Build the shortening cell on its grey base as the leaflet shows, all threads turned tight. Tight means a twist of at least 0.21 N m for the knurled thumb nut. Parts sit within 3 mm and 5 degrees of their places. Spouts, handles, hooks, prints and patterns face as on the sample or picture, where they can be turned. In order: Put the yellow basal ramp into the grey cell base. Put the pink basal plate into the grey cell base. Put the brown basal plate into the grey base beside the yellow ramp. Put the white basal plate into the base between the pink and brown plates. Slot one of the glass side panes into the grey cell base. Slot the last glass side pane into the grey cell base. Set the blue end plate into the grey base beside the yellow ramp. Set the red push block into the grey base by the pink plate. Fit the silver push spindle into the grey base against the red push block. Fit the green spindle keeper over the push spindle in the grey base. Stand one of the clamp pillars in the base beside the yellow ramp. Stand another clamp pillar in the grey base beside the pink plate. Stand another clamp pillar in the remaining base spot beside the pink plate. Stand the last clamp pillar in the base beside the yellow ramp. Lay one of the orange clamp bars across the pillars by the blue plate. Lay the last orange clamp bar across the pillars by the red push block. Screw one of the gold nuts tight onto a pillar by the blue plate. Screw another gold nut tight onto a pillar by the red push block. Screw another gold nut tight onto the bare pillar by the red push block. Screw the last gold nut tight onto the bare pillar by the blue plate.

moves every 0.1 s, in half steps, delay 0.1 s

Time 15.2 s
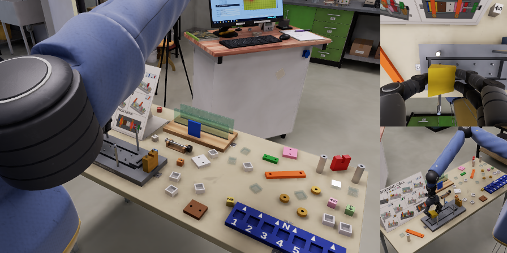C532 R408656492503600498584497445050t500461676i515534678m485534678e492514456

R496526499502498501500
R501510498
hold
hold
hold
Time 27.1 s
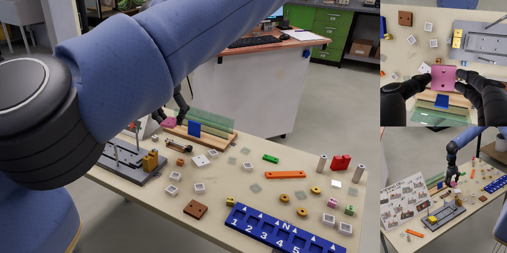C532 R484632475510599496412511547050t500463676i515535678m485535678e549502418

R373502488498504499500e424508569
R384514488499504497500e423508565
R405538489e417498558
R425558491498502499500e428512551
R453580495e456546542
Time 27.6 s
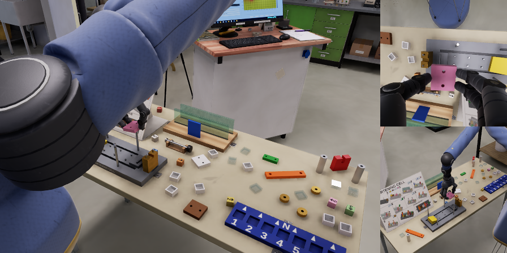C532 R449637472513599493415515550050t500463676i515535678m485535678e525502437

R478594497e483570532
R492590499e494570523
R498574499e494558517
R498548499
R499526497
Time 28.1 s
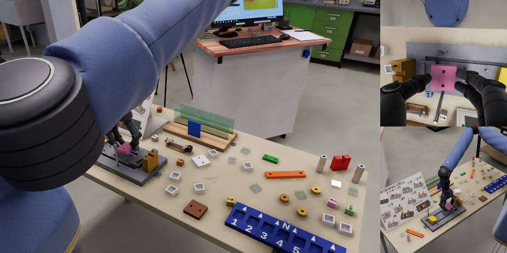C532 R442660471513599492415515550050t500463676i515535678m485535678e517516446

hold
R496500499
hold
hold
R498504499500502500500
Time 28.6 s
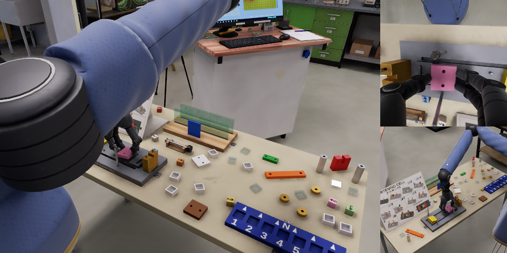C532 R442664471513599493415515550050t500463676i515535678m485535678e516519447

R499512497
R499514497
R498510499
hold
R496500499
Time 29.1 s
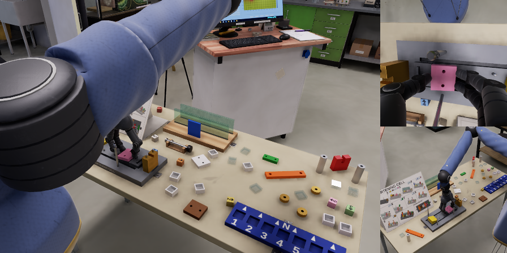C532 R442667471513599492415515551050t500463676i515535678m485535678e517522447

hold
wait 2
Rt500507499i500495499m500495499
Rt500501500i500499500m500499500
Rt500499500i500502500m500502500
Rt500498500i500503500m500503500
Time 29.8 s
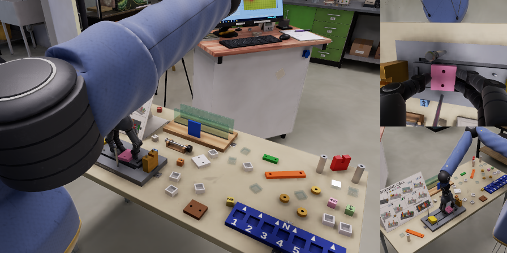C532 R442667471513599492415515551052t500461677i515536678m485536678e516522447

Rt500497500i500504500m500504500
Rt500493500i500507500m500507500
Rt500494500
Ri500505500m500505500
Ri500505500m500505500
